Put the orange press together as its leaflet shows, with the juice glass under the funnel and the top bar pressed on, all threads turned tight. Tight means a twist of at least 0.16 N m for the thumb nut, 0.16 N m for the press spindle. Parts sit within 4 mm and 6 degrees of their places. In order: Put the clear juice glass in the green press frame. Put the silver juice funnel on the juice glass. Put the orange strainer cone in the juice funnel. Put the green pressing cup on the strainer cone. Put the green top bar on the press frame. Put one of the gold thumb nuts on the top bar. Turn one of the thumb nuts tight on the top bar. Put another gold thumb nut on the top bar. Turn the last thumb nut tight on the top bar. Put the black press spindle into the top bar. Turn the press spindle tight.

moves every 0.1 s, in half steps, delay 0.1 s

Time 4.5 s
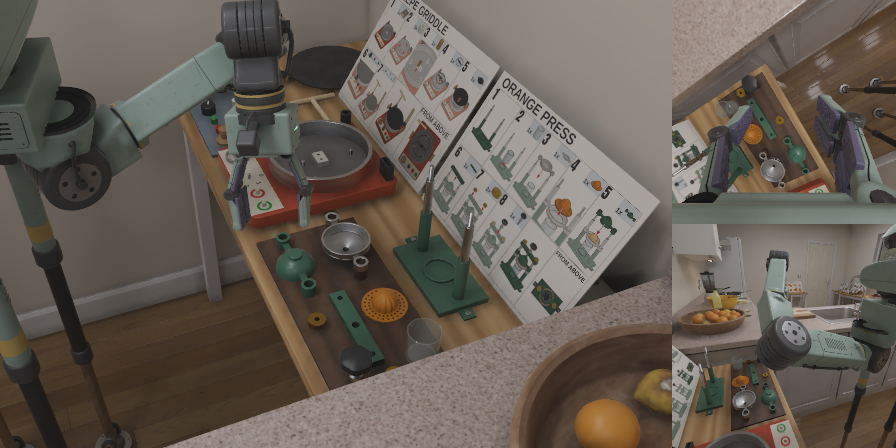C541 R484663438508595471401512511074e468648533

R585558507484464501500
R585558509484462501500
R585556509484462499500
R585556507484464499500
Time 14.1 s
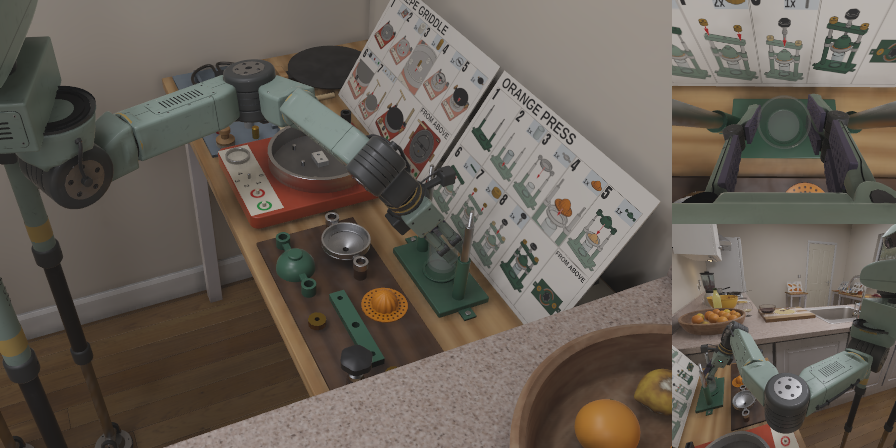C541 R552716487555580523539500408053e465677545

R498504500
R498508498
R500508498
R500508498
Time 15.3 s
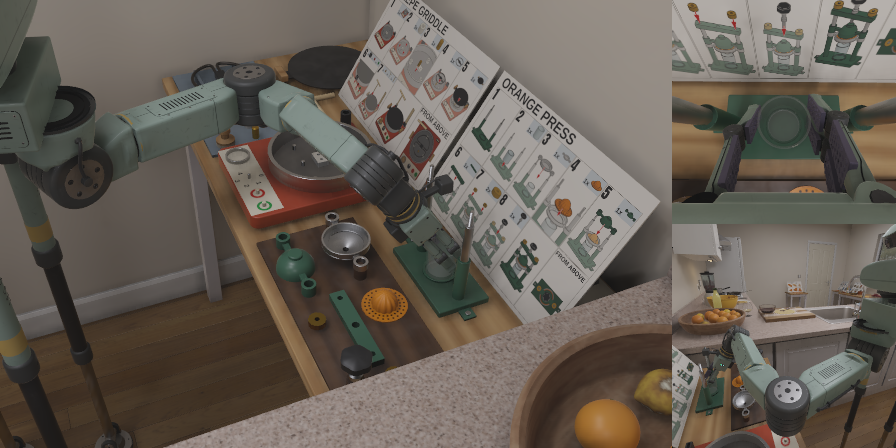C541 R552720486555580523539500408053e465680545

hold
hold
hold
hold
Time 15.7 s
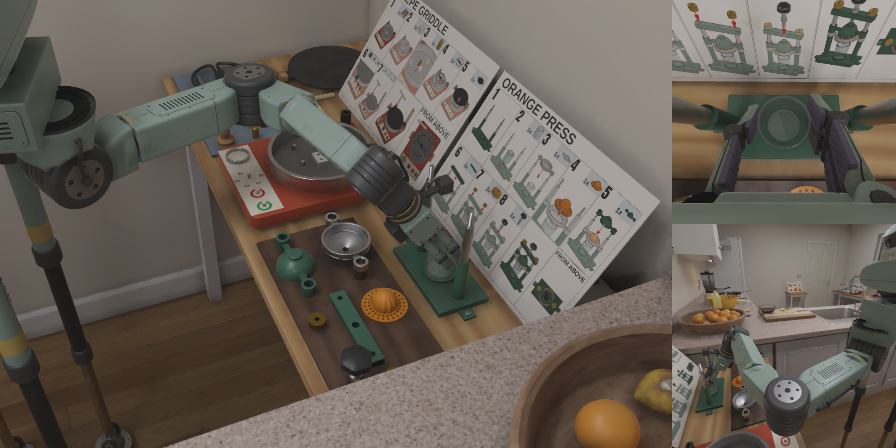C541 R552720486555580523539500408053e465680545

hold
R500500500500500500514
hold
hold
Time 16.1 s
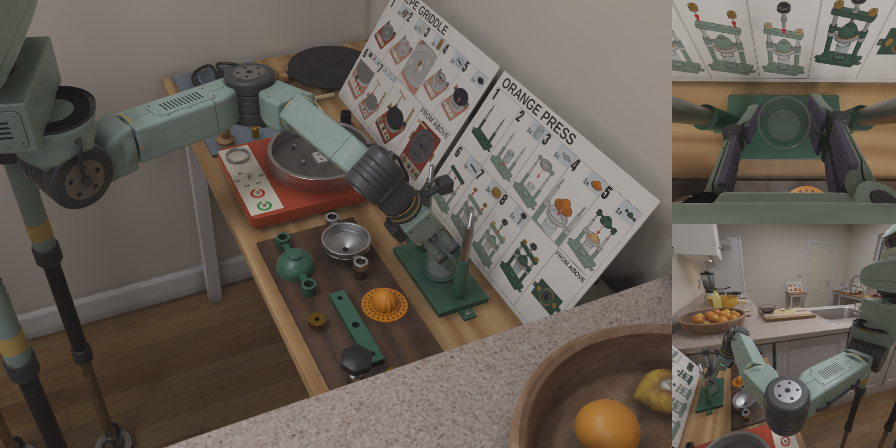C541 R552720486555580523539500408057e465680545

hold
hold
hold
R492488498
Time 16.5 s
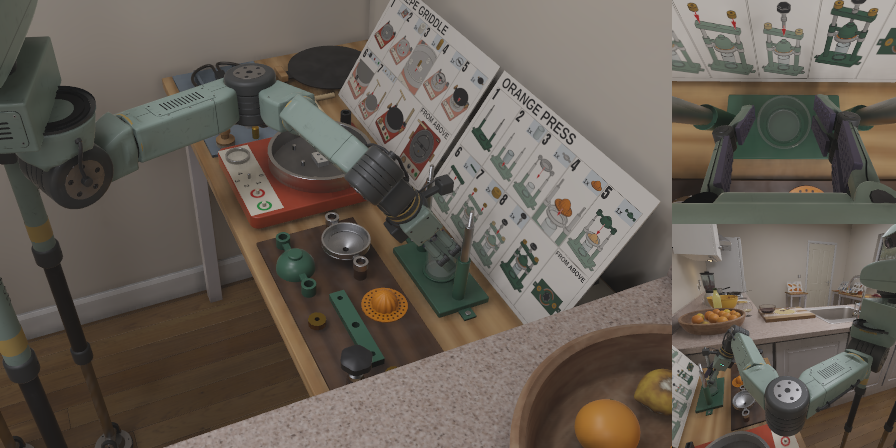C541 R552720486555580523539500408067e465680545

R484476495500498500500
R471458490500496502500
R461446482498494504500
R455448481496486508500
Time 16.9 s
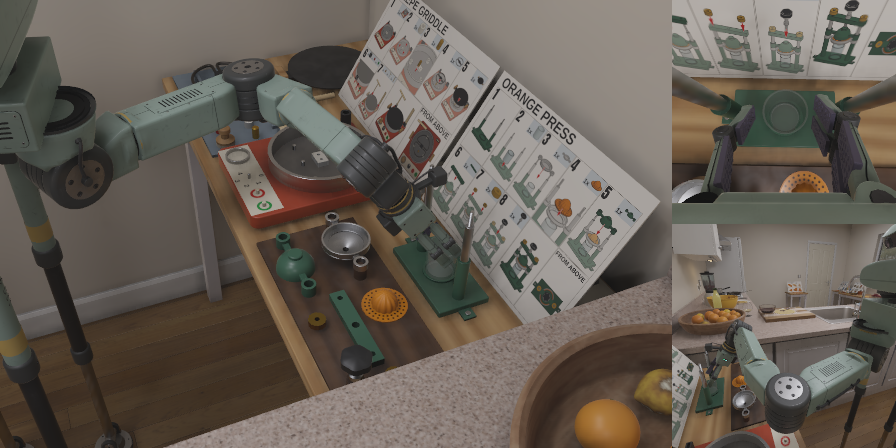C541 R547714485554581524540500408067e465677545

R449460481493476512500e513460481
R447472485491470517500e507438484
R448480493489468519540e499432488
R448488505487466517500e490436497
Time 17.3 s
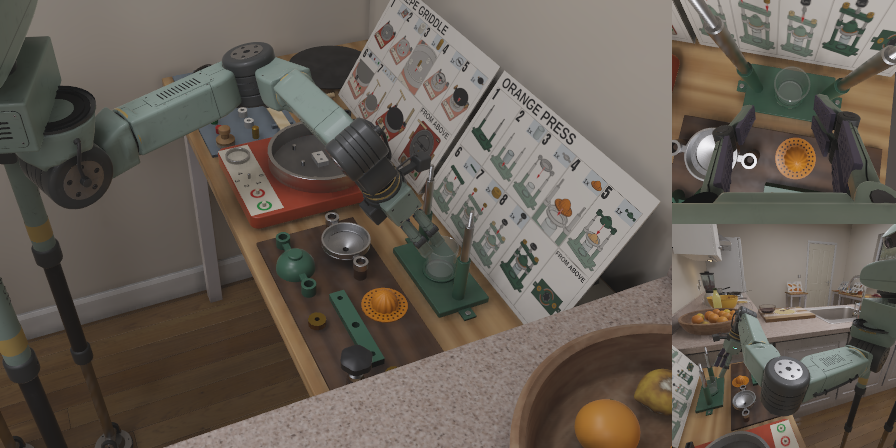C541 R536706481542587527556499417067e466668543

R451496513487466517500e478440509
R453504523485466515500e473454518
R456508529483466513500e470480528
R456512537481466513500e462484534
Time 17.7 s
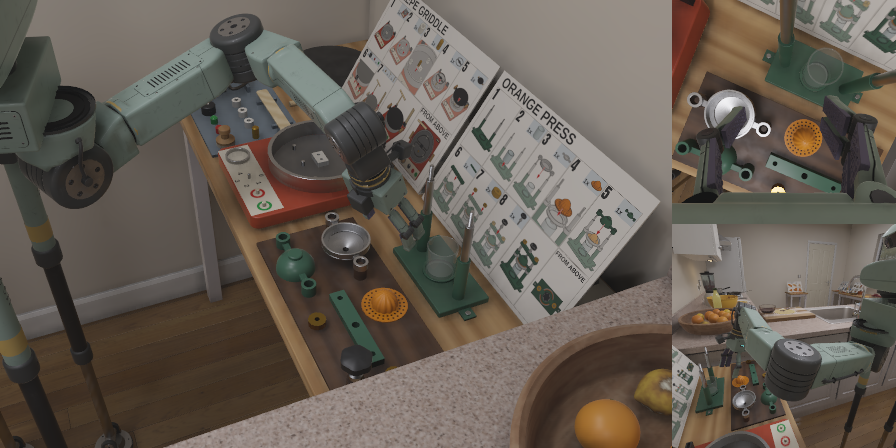C541 R526705485526593526575498434091e463656544

R456514541481466513500e460486534
R456516541483466513500
R460516536483466513500
R464518534483466513500
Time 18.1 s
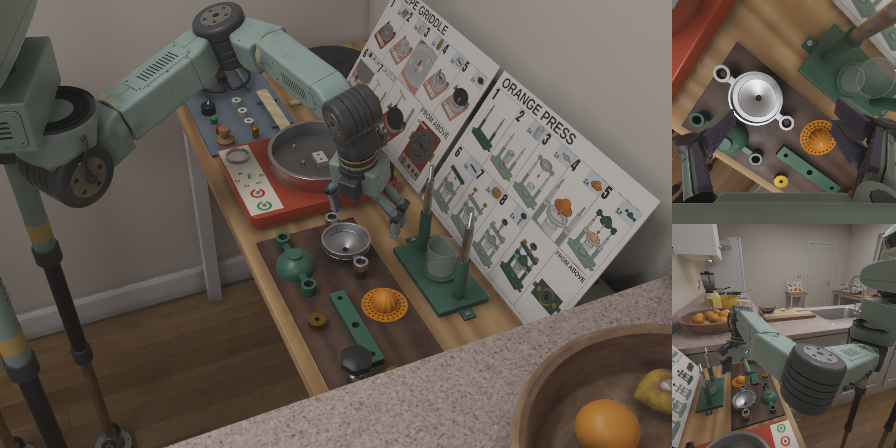C541 R516708493512598518589497455107e454654552

R470520532483466511500
R475526525482468509500
R481528517482472507500
R488524509486478505500
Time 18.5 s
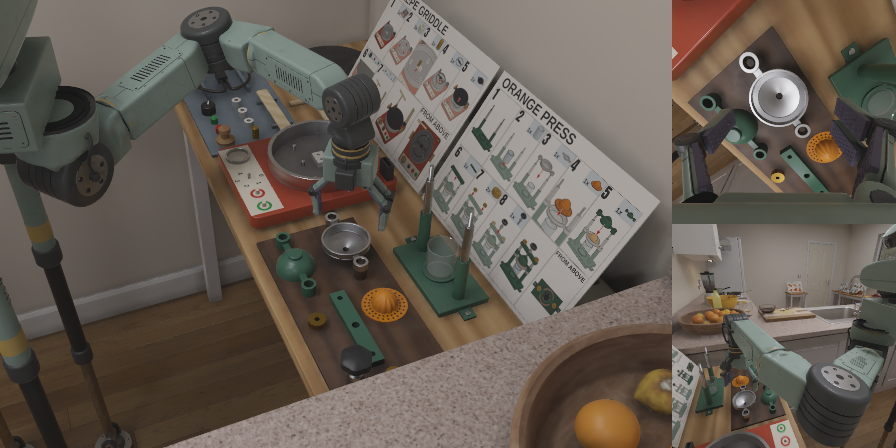C541 R510713499502600506598500478107e447660559

R494516504492486502500
R498508502496494500500
R500502500498498500500
R500500500
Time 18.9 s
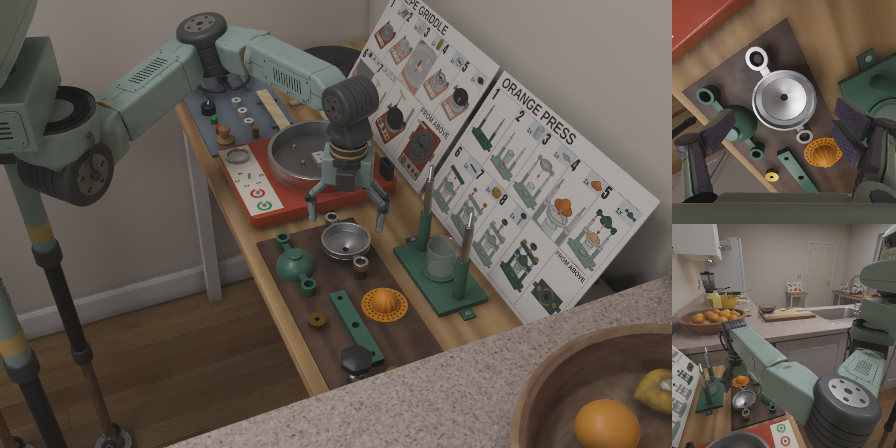C541 R509716500500600500599500487107e444663562

hold
R500502500500500500494
R500516500
R500532500
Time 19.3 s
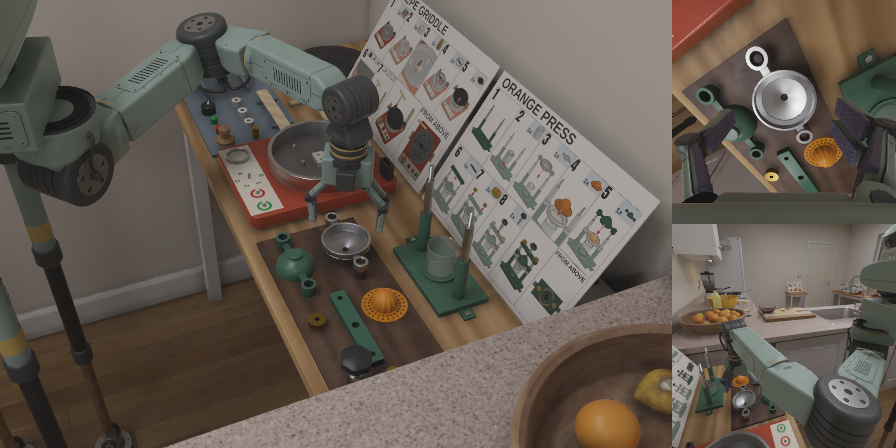C541 R509717500500600500599500487106e444664562

R500542500
R500544500
R500534500
R500522500
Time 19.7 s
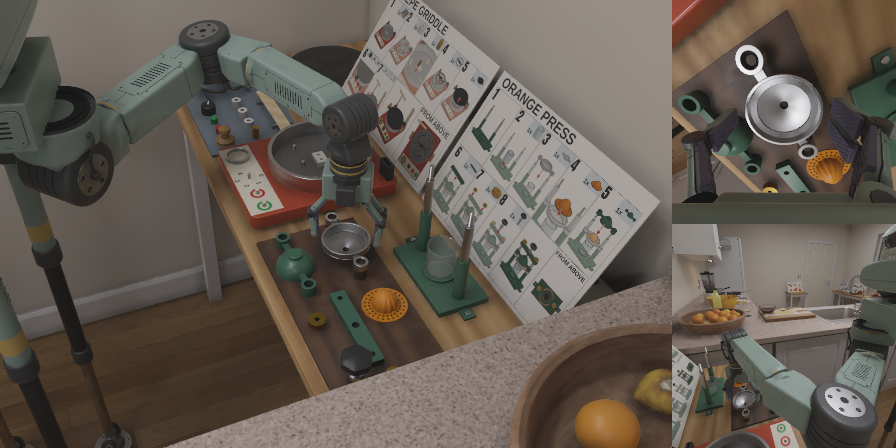C541 R509726500499600500599500487101e444667563

R500510500
R500504500
hold
R500500500500500500479
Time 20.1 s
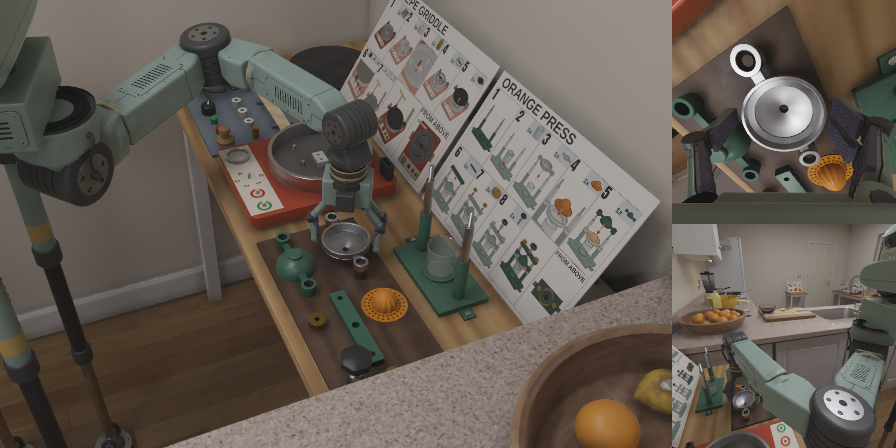C541 R509728500500600500599500487101e444669563

hold
hold
hold
hold
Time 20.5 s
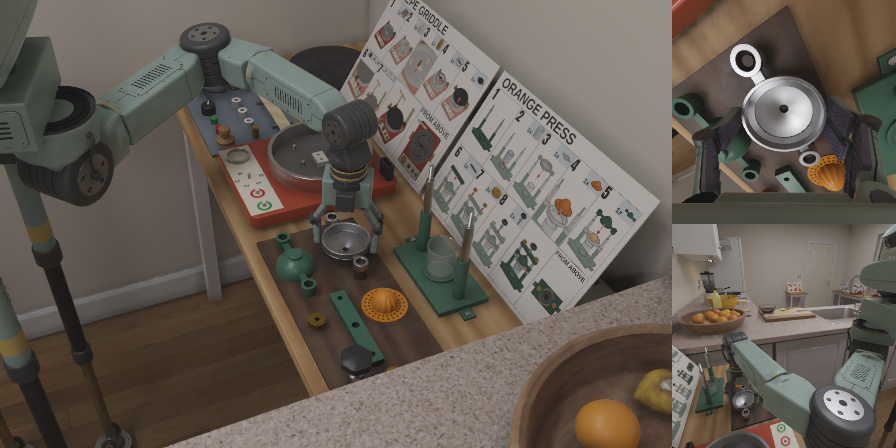C541 R509728500500600500599500487089e444669563

hold
hold
hold
hold
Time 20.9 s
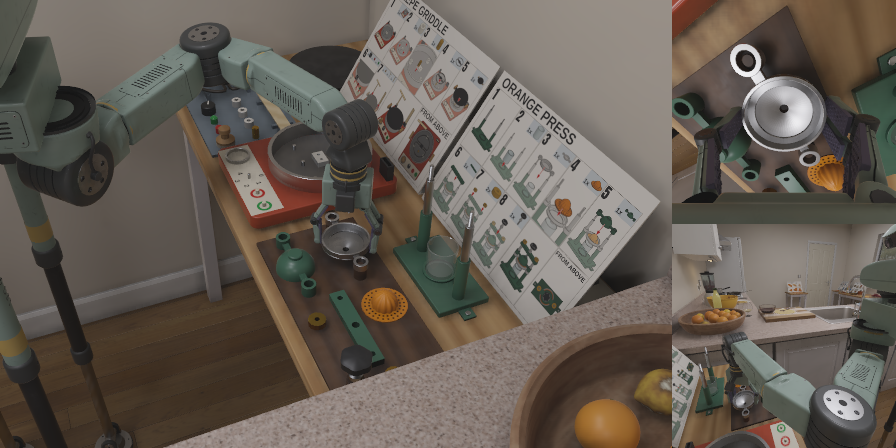C541 R509728500500600500599500487089e444669563

hold
R500488500
R500472500
R506450496
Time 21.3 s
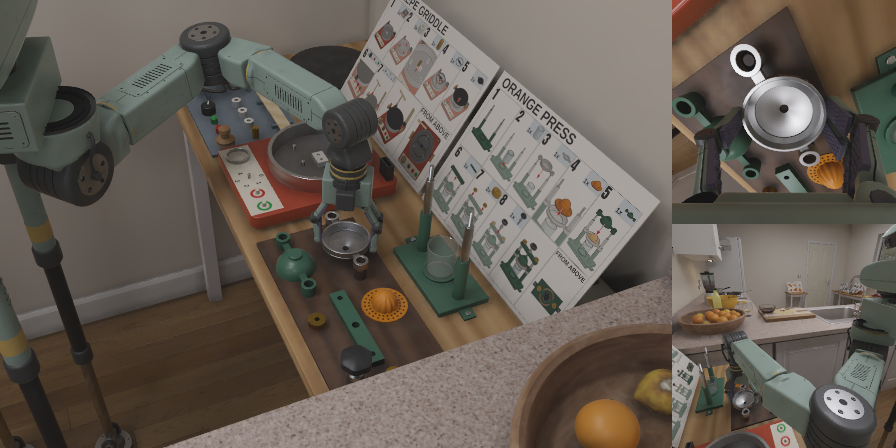C541 R509726500500600500599500487089e444668563

R514430491e513472487
R525422483
R539420474
R548422465
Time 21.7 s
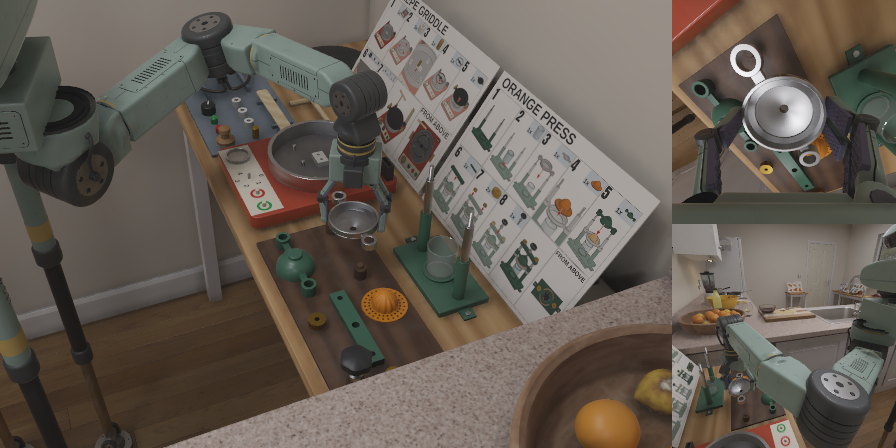C541 R513711497500600500599500487089e447662560

R556422461
R560426461
R560426461
R562428462
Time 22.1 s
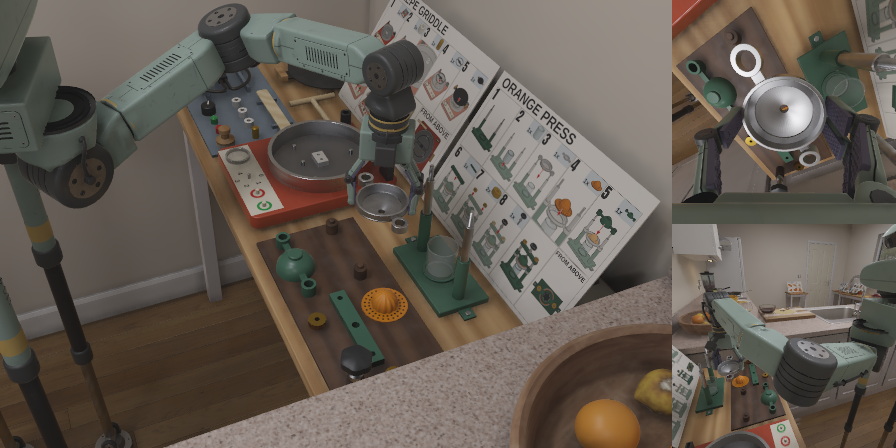C541 R525694489499600499599501487089e457653549

R566432468
R573446482
R578464498
R571486510
